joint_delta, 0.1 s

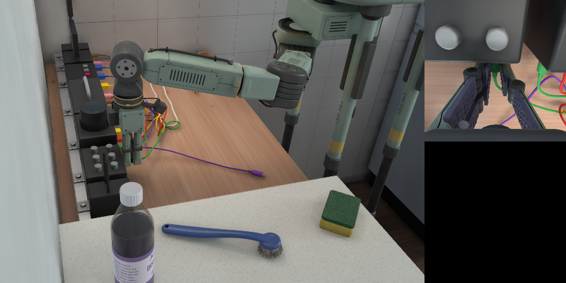R joints -61 102 83 73 -100 -100 -14, 777 243 58, 0 0 -100, 1 -100 0, 12. Torso joints 578. Base. Camera 931 1130 714, -31 -77 -56, -94 33 7

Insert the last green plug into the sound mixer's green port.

R515498500479510514508488 B500500500
